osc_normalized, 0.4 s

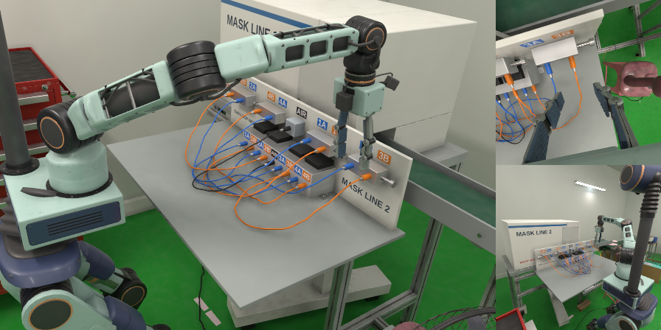R 577 -324 217, 10 0 -100, 3 -100 0, 63. Base. Camera -150 -991 696, 48 73 -48, 85 -53 5

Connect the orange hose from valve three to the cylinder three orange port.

[-0.481, -0.006, 0.214, -0.001, -0.006, -0.004, -0.47, 0.000, 0.000, 0.000]
